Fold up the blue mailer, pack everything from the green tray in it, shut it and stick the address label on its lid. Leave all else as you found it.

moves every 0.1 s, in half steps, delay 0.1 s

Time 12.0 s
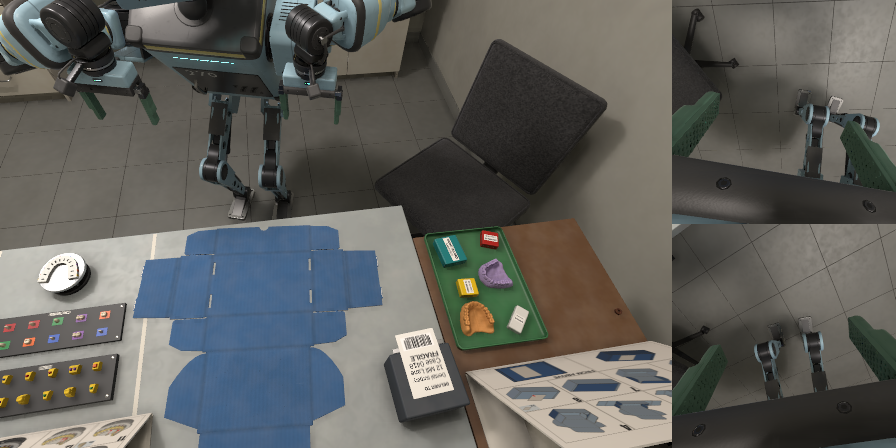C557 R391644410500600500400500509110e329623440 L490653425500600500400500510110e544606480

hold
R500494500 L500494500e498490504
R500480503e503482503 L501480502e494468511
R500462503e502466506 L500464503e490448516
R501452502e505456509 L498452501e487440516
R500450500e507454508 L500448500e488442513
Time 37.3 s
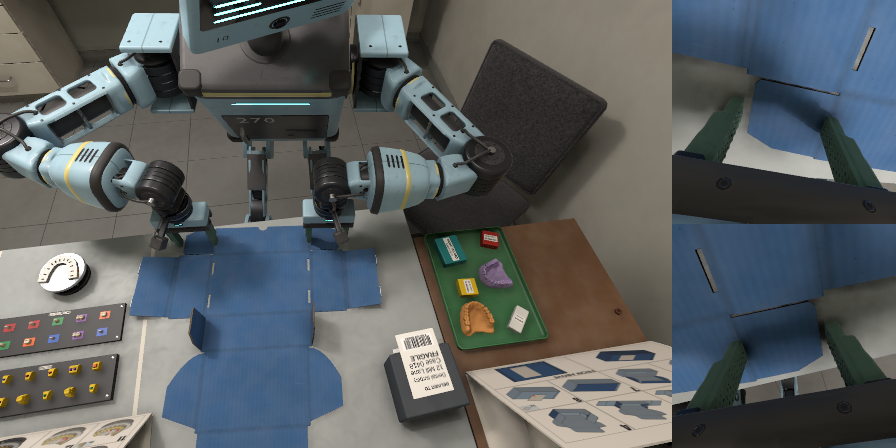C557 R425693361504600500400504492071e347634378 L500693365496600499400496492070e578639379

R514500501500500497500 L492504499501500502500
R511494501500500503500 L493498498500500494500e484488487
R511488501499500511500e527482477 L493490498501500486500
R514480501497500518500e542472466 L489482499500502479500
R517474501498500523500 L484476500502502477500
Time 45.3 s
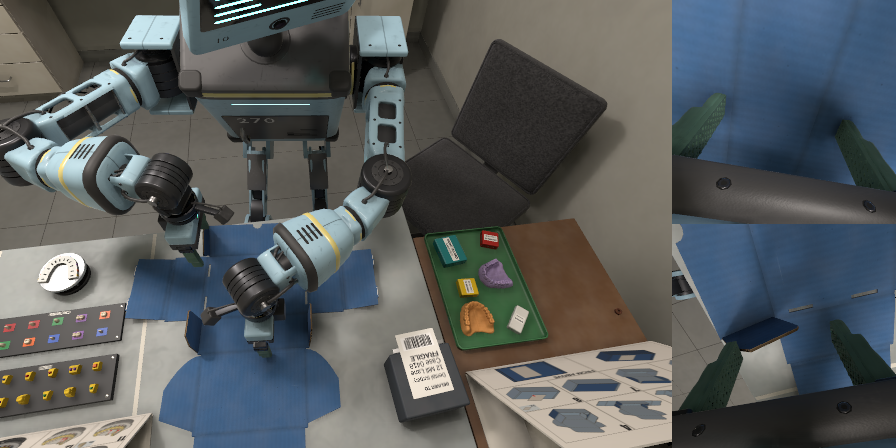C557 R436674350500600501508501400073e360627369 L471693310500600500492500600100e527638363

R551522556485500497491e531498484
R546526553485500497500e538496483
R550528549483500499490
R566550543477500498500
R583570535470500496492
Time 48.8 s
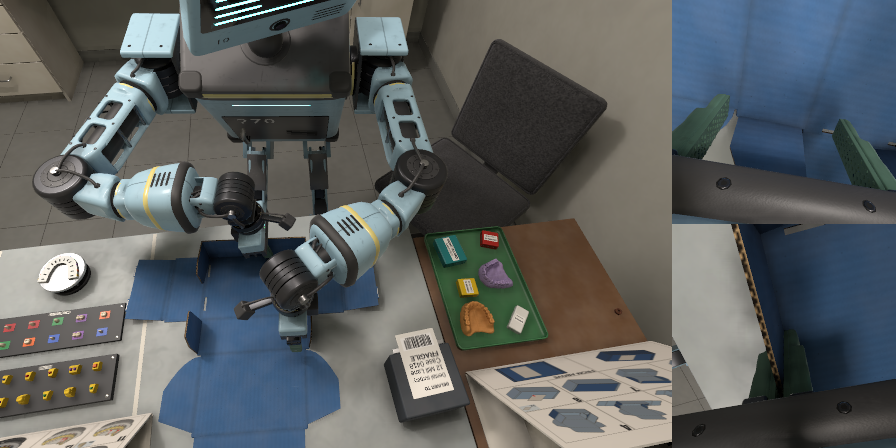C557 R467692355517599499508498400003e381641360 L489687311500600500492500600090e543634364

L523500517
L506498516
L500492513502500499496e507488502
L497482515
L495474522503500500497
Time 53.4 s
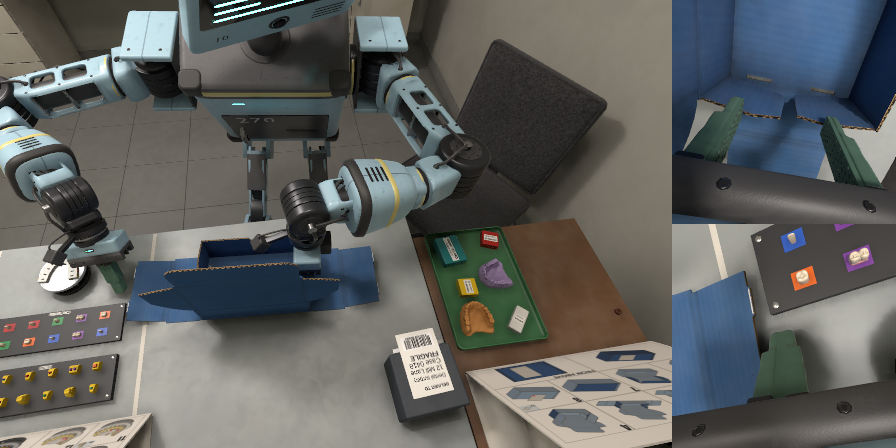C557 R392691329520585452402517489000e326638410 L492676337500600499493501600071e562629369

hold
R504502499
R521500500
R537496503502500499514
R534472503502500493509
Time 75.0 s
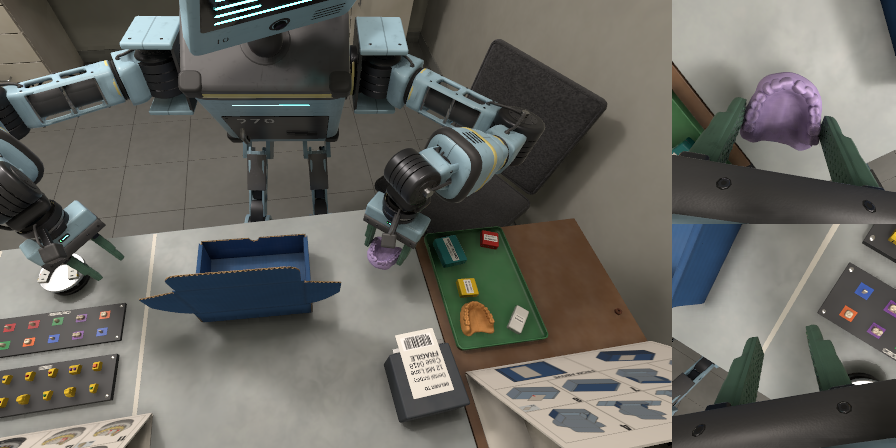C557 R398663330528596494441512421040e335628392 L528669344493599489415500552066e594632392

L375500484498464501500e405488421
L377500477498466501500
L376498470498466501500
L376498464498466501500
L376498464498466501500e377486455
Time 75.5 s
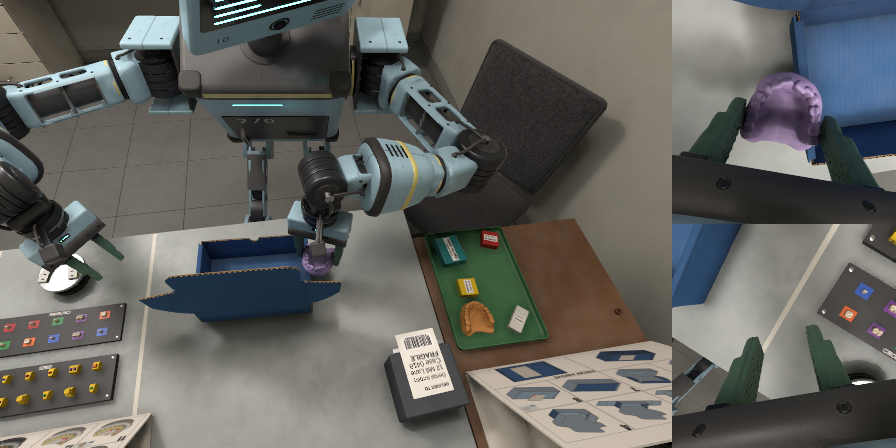C557 R398663330528596494441512421040e335628392 L494668339497599487402500521066e566628371

L378498463498466501500e373482466
L378498463498466501500
L384502463498470501500
L409506471498482501500
L441518480
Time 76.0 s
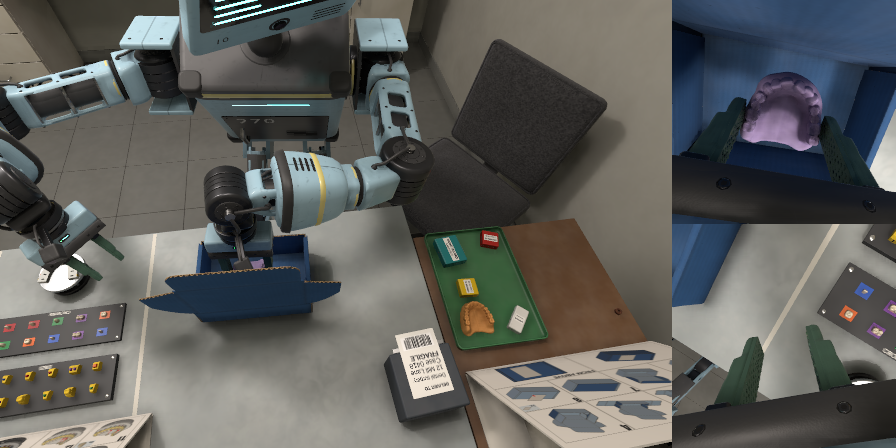C557 R398663330528596494441512421040e335628392 L460668329502599487401500490066e531625363

L474546488
L495574494e502536499
R500500500 L502588499e506542498
L502584499e504542499
L500562500
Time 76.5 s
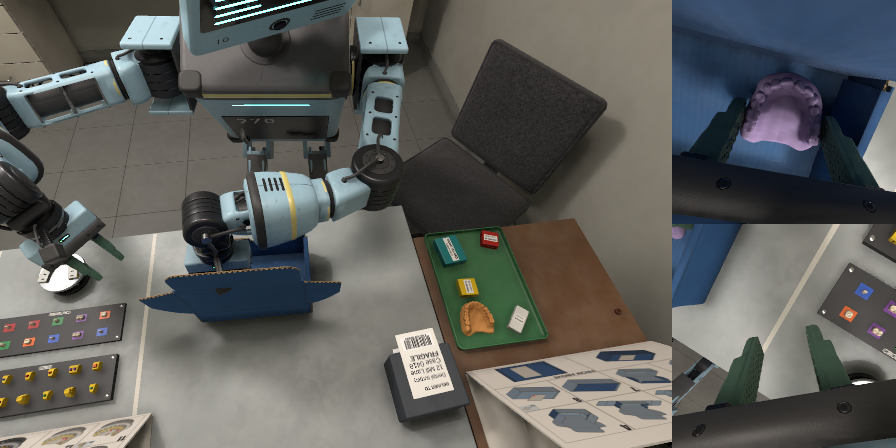C557 R398663330528596494441512421040e335628392 L452683326502599486401500487066e522632363

L500536500
L501516502
hold
hold
L501508502501498502514
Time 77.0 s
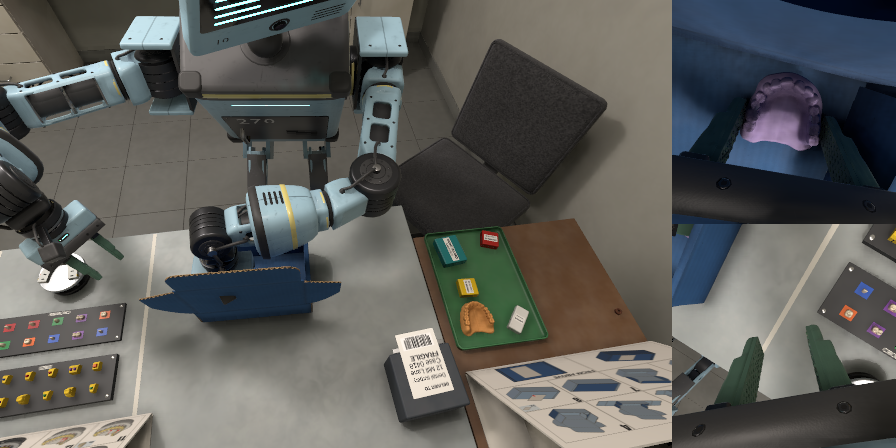C557 R398663330528596494441512421040e335628392 L452691326502599486401500487066e522637363

L501508502501498502508
L503510500500500500500
hold
L500492500
L500452500
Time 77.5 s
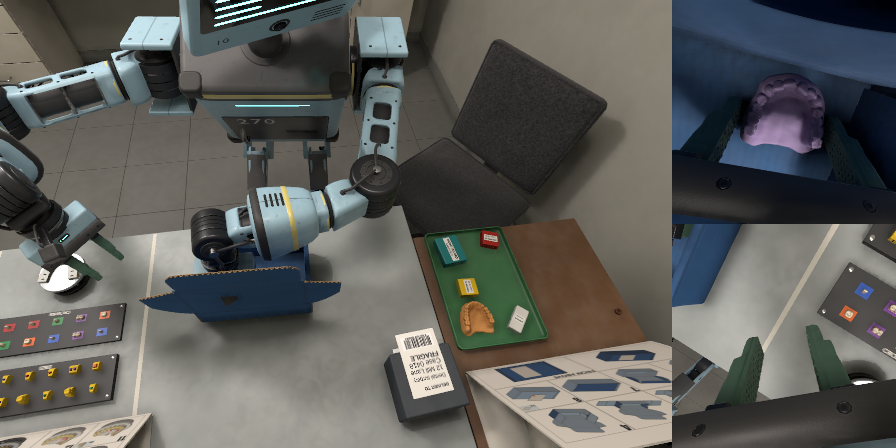C557 R398663330528596494441512421040e335628392 L452693326502599486401500487074e522638363

L500410500
L500390500e496440501
L508396503500502500500e505440503
L553436515500512500500e558464500
L601480529500524500500
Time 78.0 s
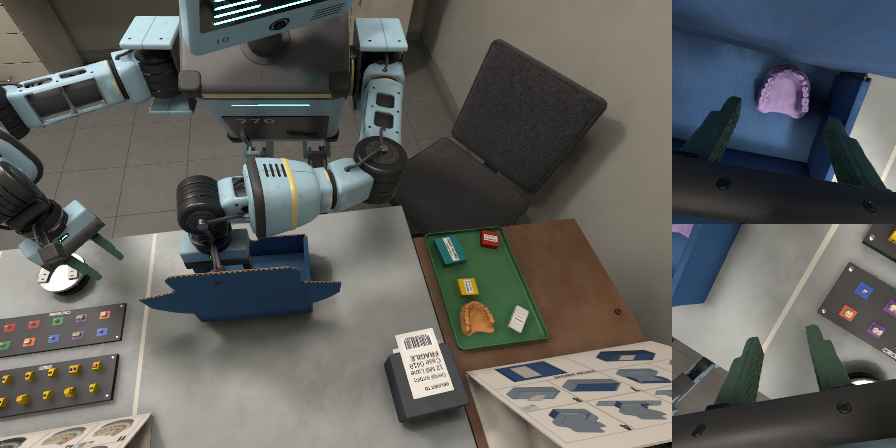C557 R398663330528596494441512421040e335628393 L454669327501599486401500489074e523626363

L628502538502530499500
L629502539502532499500
L626502539503532500500
L626502539503532500504e630510547
L627504541502532499500e623508557
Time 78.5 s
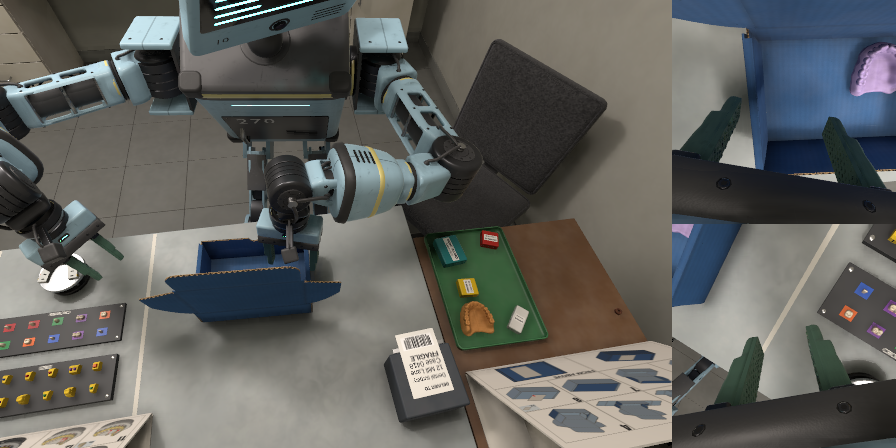C557 R398663330528596494441512421040e335628393 L487668337497599486401499517074e557628367

L628504538502534499507e617510568
L628504535502540499500e615514581
L628502532502546499510e603508588
L630502531502550499500
L627500528502554499509
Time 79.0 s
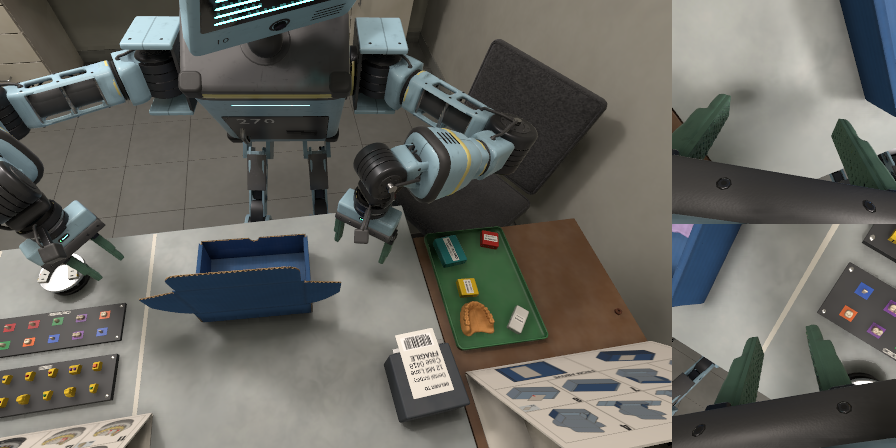C557 R398663330528596494441512421040e335628393 L522668346493599488415500552092e589631387

L627504528502554499500
L626504526502554499506
L626514526502552499500
L623526526502550499500
L617542526500546500500
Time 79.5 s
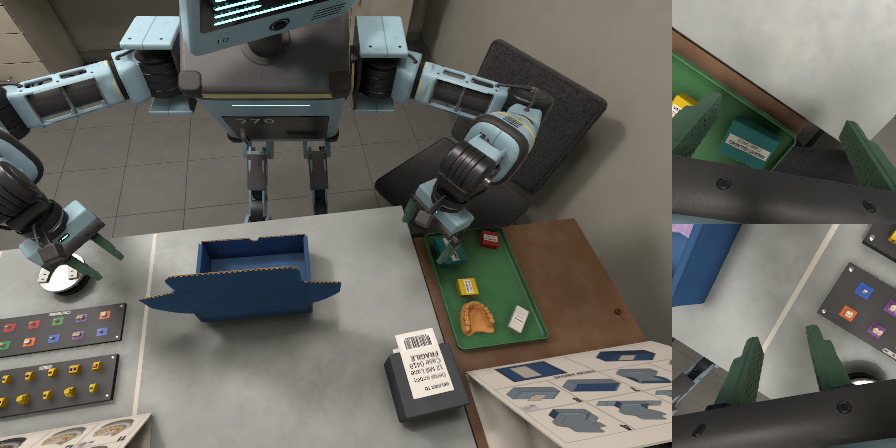C557 R398663330528596494441512421040e335628393 L557670353488599493450500587107e607633415

L605550523500540500500
L566534515502524499500
L522512505502510499500
hold
hold
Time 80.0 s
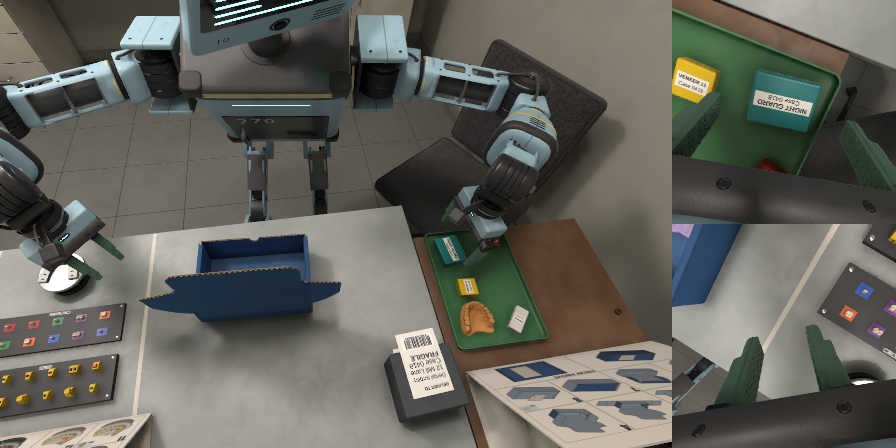C557 R398663330528596494441512421040e335628393 L575678357486599497472499596107e612635430

hold
L500500500
L500504500500500500482
L499510498
L499514498499500498465
L499514498
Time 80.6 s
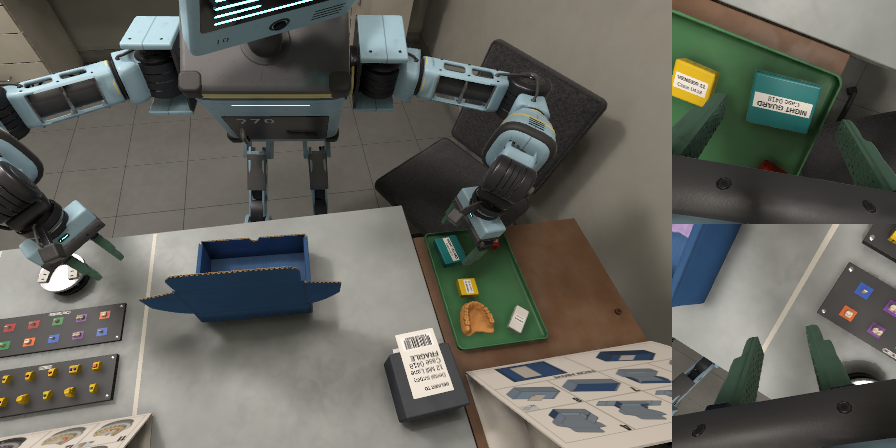C557 R398663330528596494441512421040e335628392 L575679357486599497472499596092e612635429

L499514498498500501477
L500516500
L500516500500502500479
L499514498
L499518498
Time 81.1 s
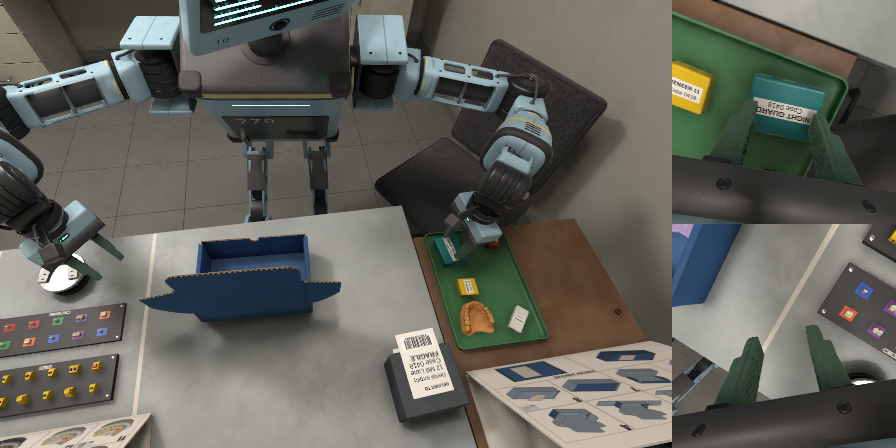C557 R398663330528596494441512421040e335628392 L575684357487599496473500596040e612636430

L500524500
L500522500
hold
L500510500
hold
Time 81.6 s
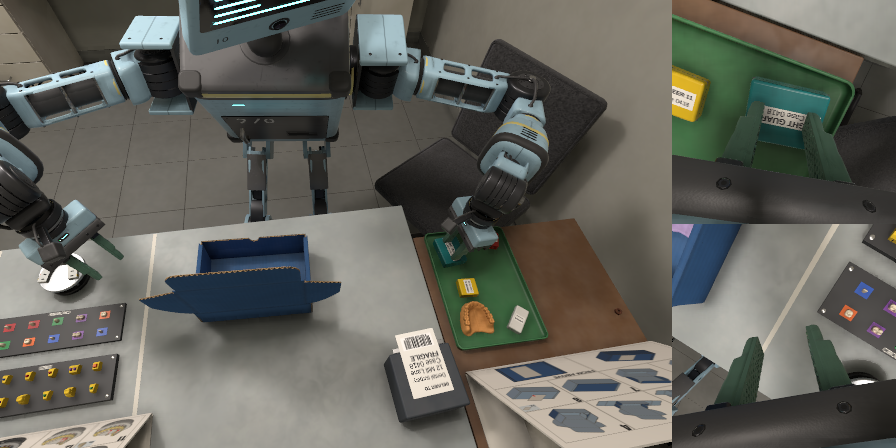C557 R398663330528596494441512421040e335628393 L574687357487599496473500596036e612636430

hold
L500508497
L500506494
L502506487e500492494
L506504482e498492489
L505494488e498500491
L503484495500500500534
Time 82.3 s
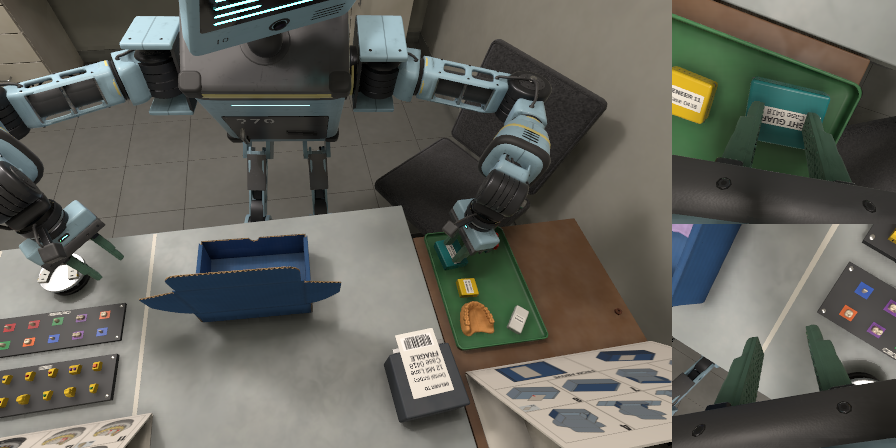C557 R398663330528596494441512421040e335628392 L575687355487599496473500596036e611635428

L506474500
L510470505500500500540
L512470508500500500540
L514474507500500500536
L508484503
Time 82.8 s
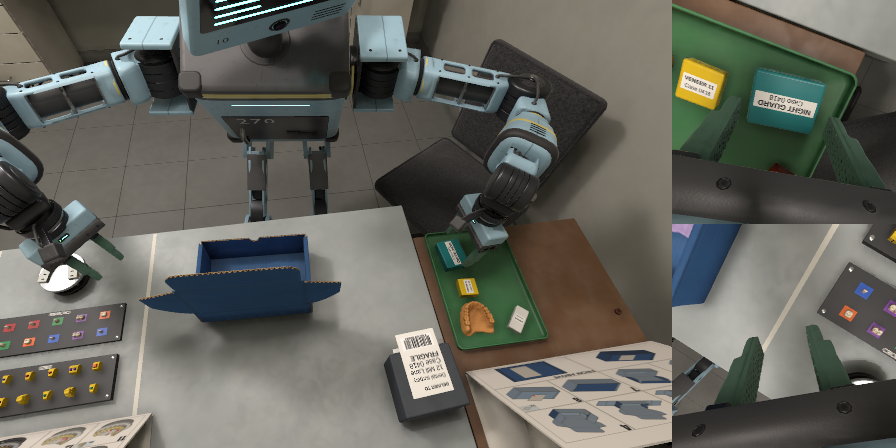C557 R398663330528596494441512421040e335628392 L577681355487599496473500596082e611635429

hold
L500500500
hold
hold
hold
L501500502
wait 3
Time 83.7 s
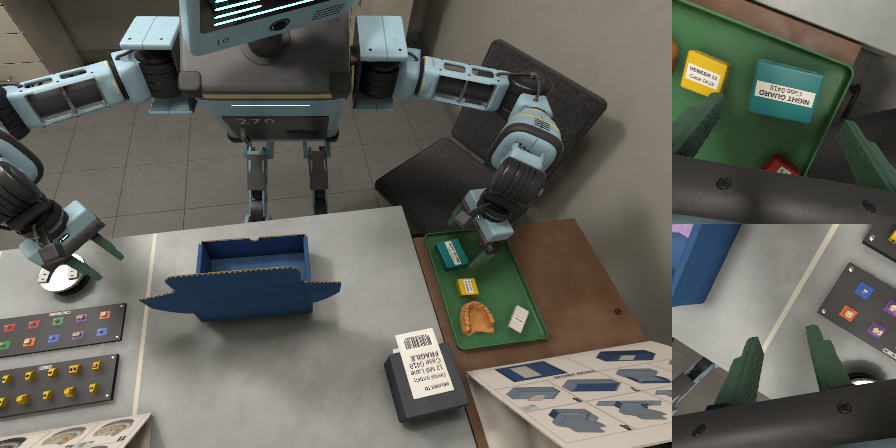C557 R398663330528596494441512421040e335628392 L578679356487599496473500596104e612634429

L492514499500500500487
L483530496500500500480
L483542496
L489546496
L493546498498500501500
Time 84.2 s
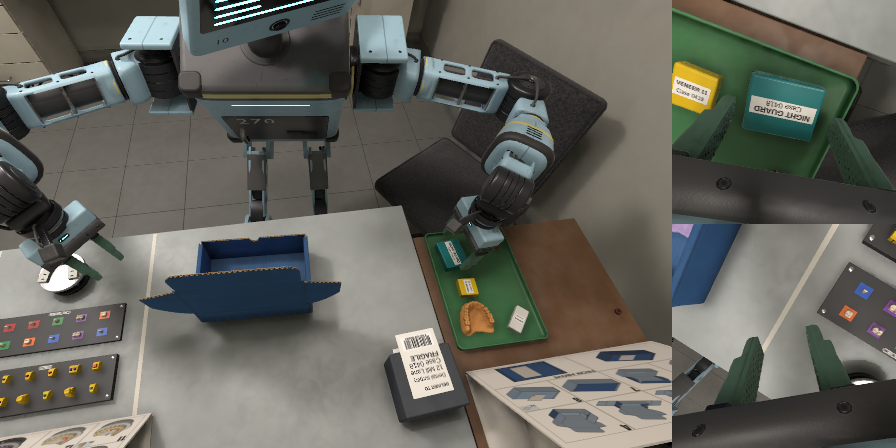C557 R398663330528596494441512421040e335628392 L576686355487599497473500596084e611636428

L497542500498500501489
L500524500
L502506499500500500473
hold
hold
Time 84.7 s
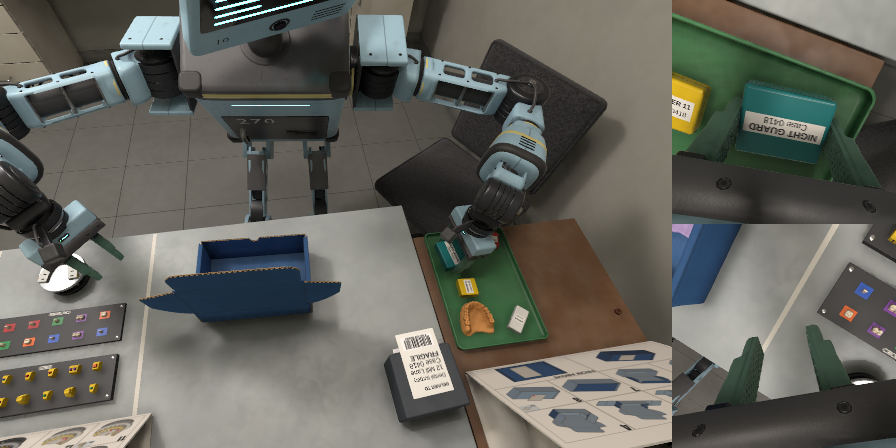C557 R398663330528596494441512421040e335628392 L575692355486599496473500596069e611637428

hold
L500494500
L500460500
L494424500500498500500
L475420498500490500500
L452432494500482500500e494486471
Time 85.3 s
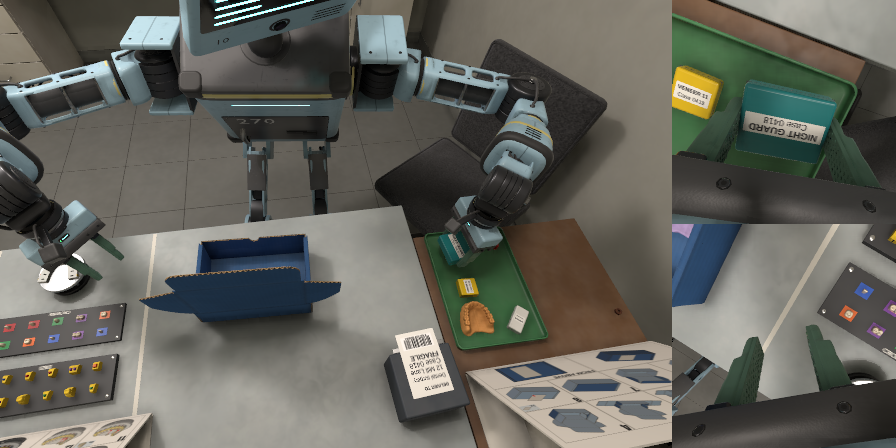C557 R398663330528596494441512421040e335628392 L574682355486599495472501596069e611636428

L443440489502476499500e491484462
L446444489502476499500
L466466495500486500500
L489488499
hold
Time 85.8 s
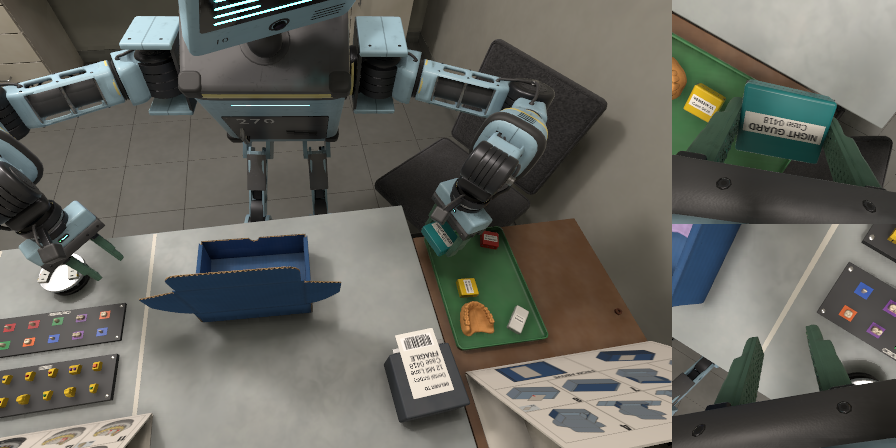C557 R398663330528596494441512421040e335628392 L562669353488599494456500590069e609633419

hold
L447502490500478500500
L392500479500456500500
L368500476500448500500
L373500478500448500500e446490404
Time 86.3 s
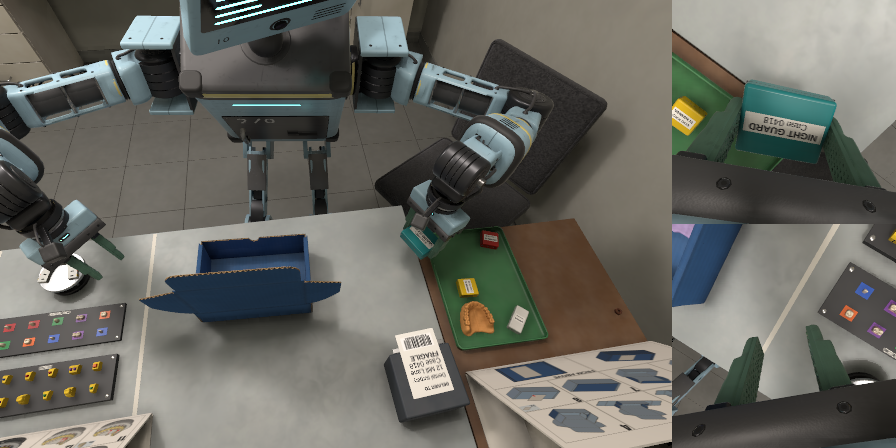C557 R398663330528596494441512421040e335628393 L547669350489599491438500579069e606633411

L375500478498446501500
L376498475498446501500
L377500471498446501500
L379500464498446501500
L381498454498444501500e390484418
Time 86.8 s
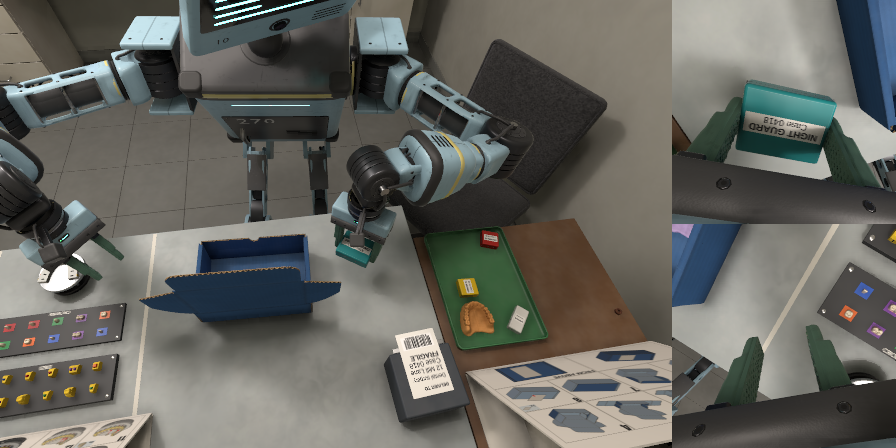C557 R398663330528596494441512421040e335628392 L513669343495599487408501539069e586631385

L385498446498442501500e383478429
L388498441498442501500
L392500440498446501500
L415506457498466501500
L442518476
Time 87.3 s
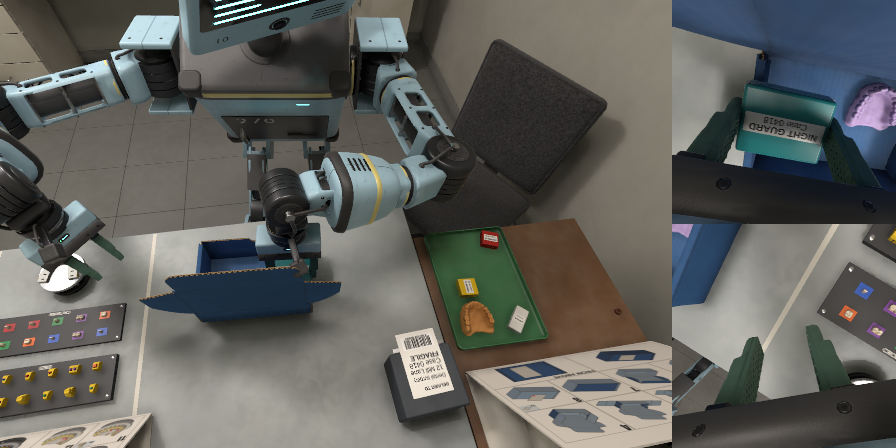C557 R398663330528596494441512421040e335628393 L482669329502599487401501489069e554627367

L474546488498498501500
L493574495e499536498
L502588499e506542500
L502584499e507542502
L500562500e504530502
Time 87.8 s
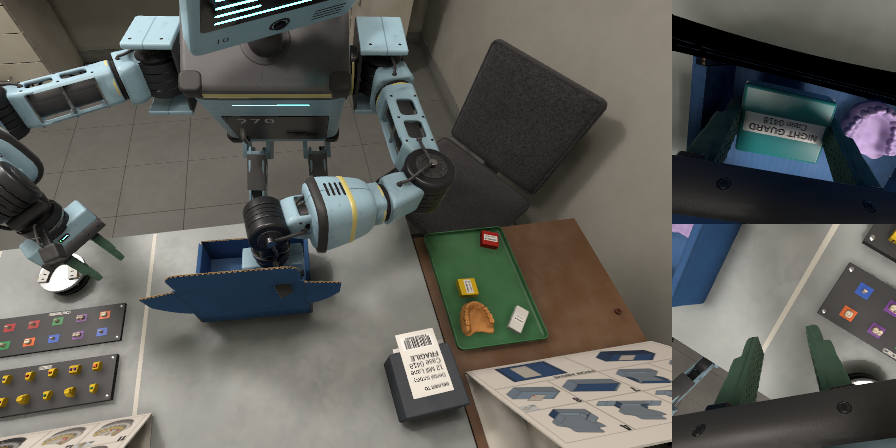C557 R398663330528596494441512421040e335628393 L477685326502599486401501487069e546634364

L500538500
L500516500
hold
hold
L502500499500500500514
L502500499500500500508
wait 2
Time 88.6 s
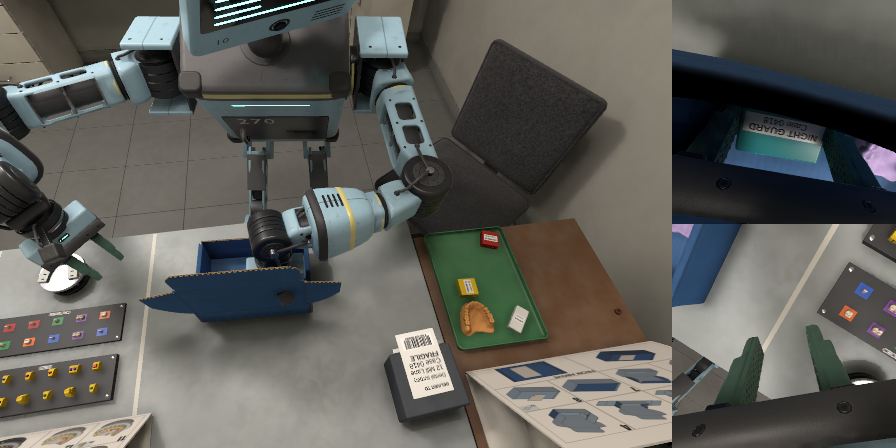C557 R398663330528596494441512421040e335628392 L477693326502599486401500487069e547639365

hold
hold
L500474500
L498430501
L498398501
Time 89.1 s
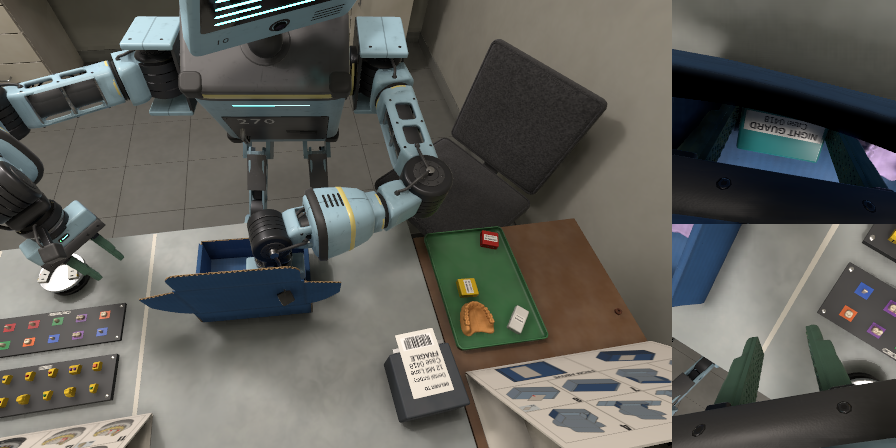C557 R398663330528596494441512421040e335628392 L477691326502599486401500487077e547638365

L500390503
L527416513500504500500e525454508
L572460538500514500500e581480523
L607492553500522500500e615500538
L616502558502524499500
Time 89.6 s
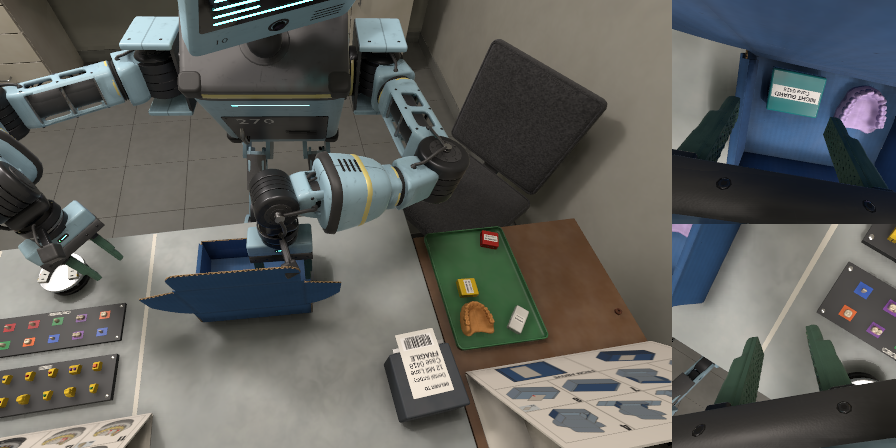C557 R397663330528596494441512421040e335628392 L484668330501599485400500492077e554627367

L614502550503524500500
L614504534503524500500
L618504514502522499500
L621502493502520499500e581504570
L622502479502518499504
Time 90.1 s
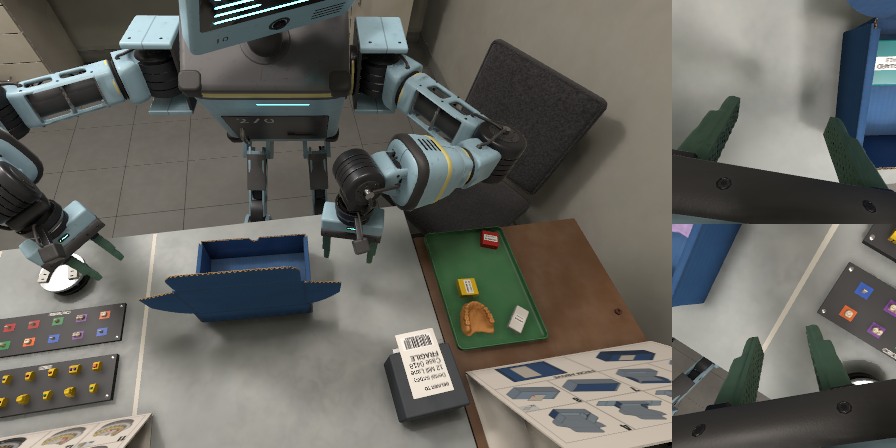C557 R398663330528596494441512421040e335628393 L516668340498599485401500514077e584630383

L621500469502516499500
L623500465502516499500
L623500465500516500500
L623500465500516500500e529498543
L622500464499518498500
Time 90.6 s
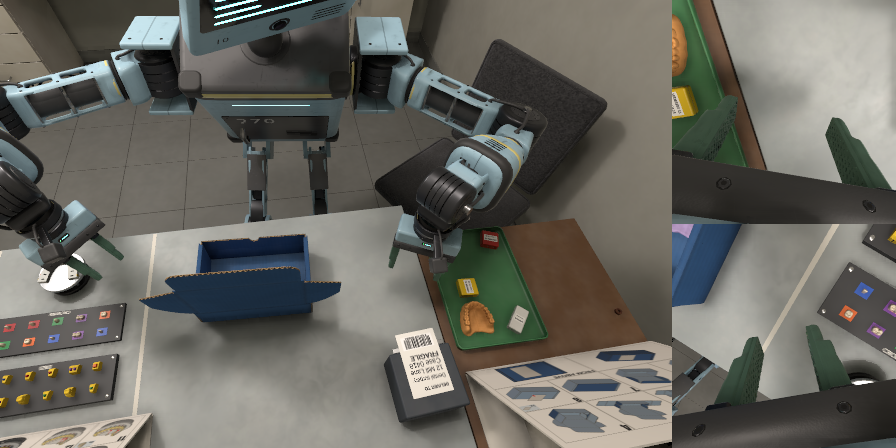C557 R398663330528596494441512421040e335628393 L549668333495599487404499530081e598632398

L620502465499518498503
L620508468499516498500
L620516471499516498496
L618526472500516500500
L618536475500516500500e496504493
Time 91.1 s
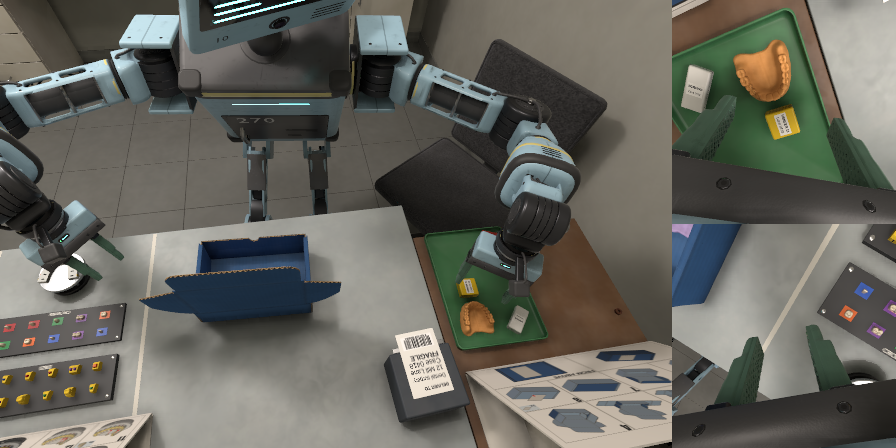C557 R398663330528596494441512421040e335628393 L583670324493599487410500544080e602633404

L616542479499516498500e493504482
L589534484499512498500e490506482
L540518492e494502490
L507504496
hold
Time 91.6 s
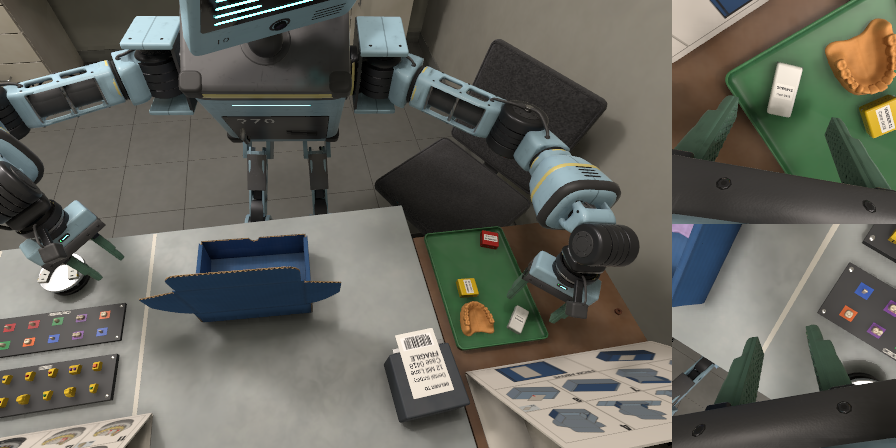C557 R398663330528596494441512421040e335628393 L608679320491599488416499554080e600634401

hold
hold
L499500498
L497500497
hold
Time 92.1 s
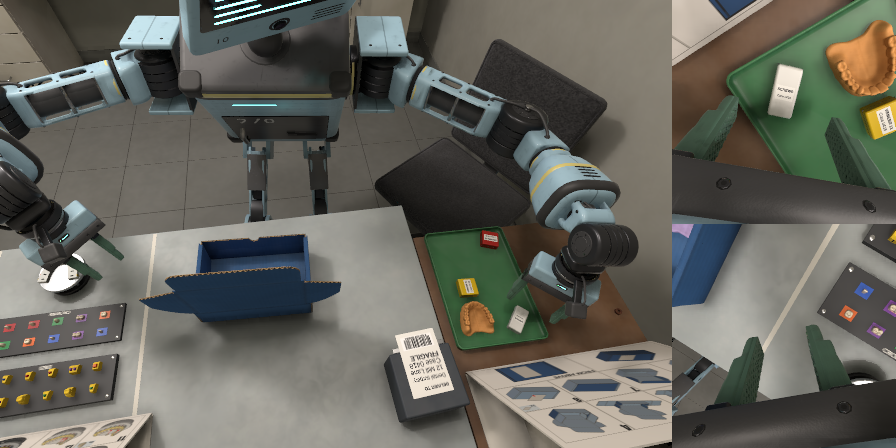C557 R398663330528596494441512421040e335628393 L608679319492599488416500554080e600634401

hold
hold
L497508497500500500486
L496518493500500500473
L494522490
L495524491500502497481
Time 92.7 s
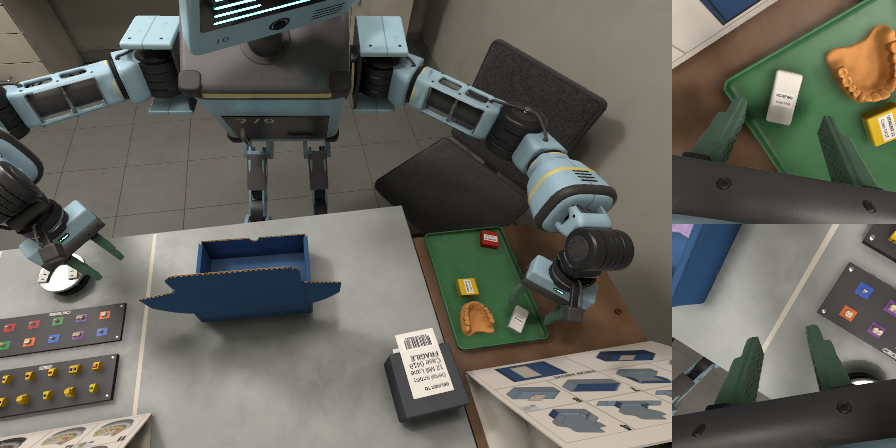C557 R398663330528596494441512421040e335628393 L607681318492599488416500554058e600634400

L496530493
L496540495500500500500
L499544498
L502538499500500500486
L502522499
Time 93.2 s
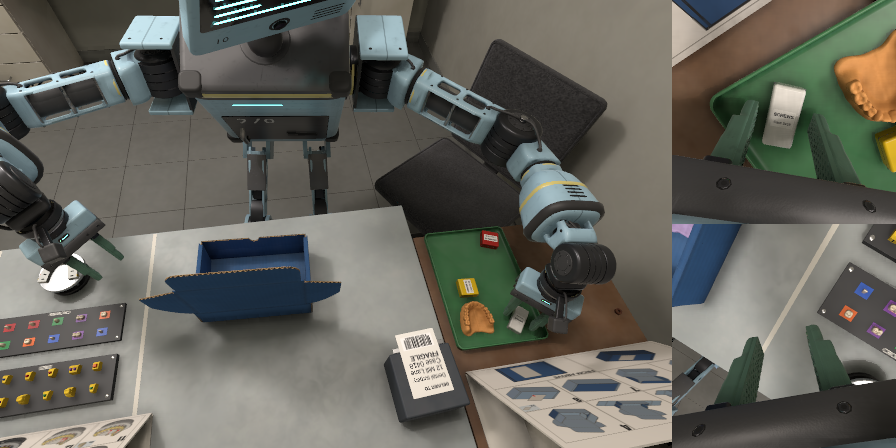C557 R398663330528596494441512421040e335628393 L606691317493599488416500555039e599638399

L500506500500500500475
hold
hold
hold
L500492500
L500458500
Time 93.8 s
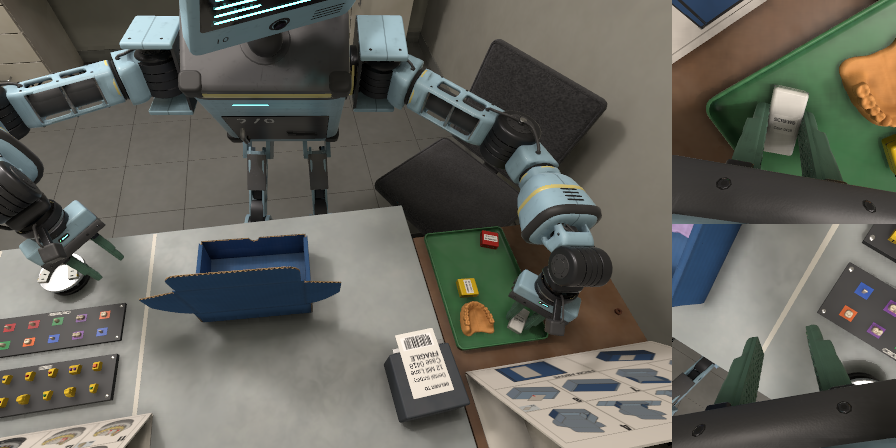C557 R398663330528596494441512421040e335628393 L606692316493599488416500555027e598639399

L494424502
L462420511500494500500
L429434522500490500500e515474521
L413440525500488500500
L417444524501488502500
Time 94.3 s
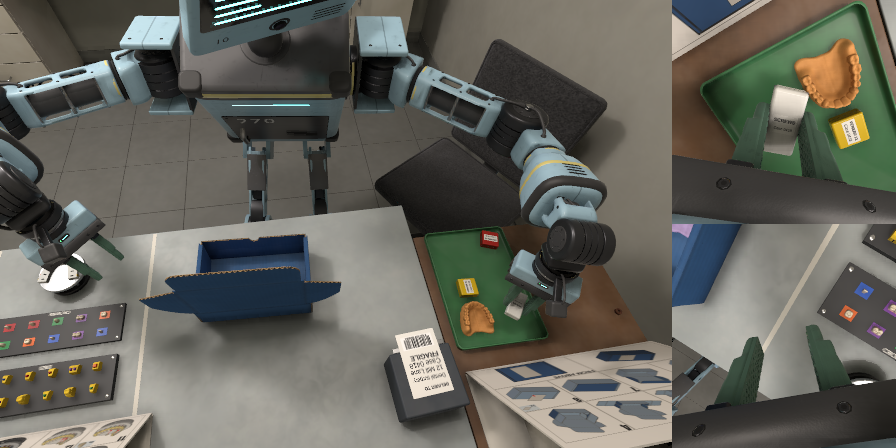C557 R398663330528596494441512421040e335628393 L596675319494599487414501550027e600634402

L448466516
hold
hold
hold
L451500513500492500500
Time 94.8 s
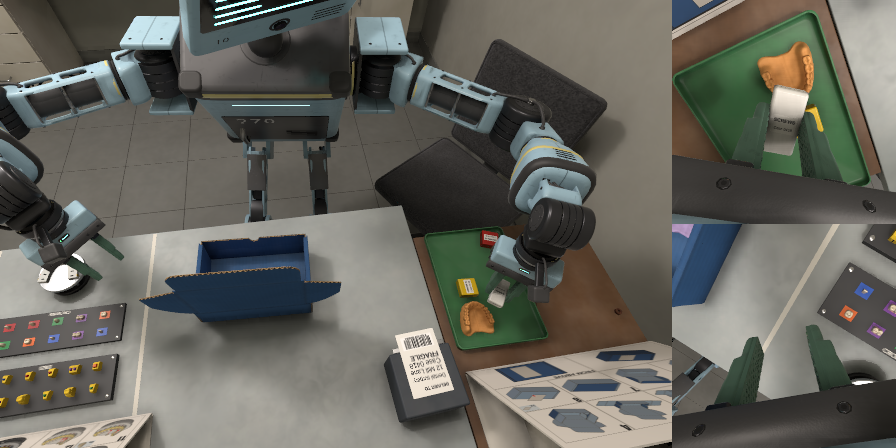C557 R398663330528596494441512421040e335628392 L587669322493599488412500547027e601631403

L402500527500486500500
L384500534499484498500e500498500
L384500534500484500500e494496490
L384502534501484502500e486498478
L384502531501484502500e481496472
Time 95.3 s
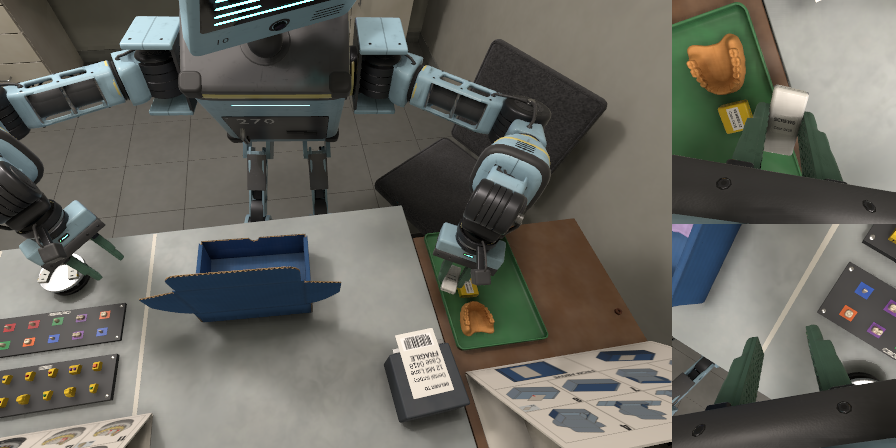C557 R398663330528596494441512421040e335628392 L561669329496599486406501535027e601632402

L384502531501486502500
L383500532500486500500
L384502534500484500500
L387500531498484501500
L390500529500482503500e447492445
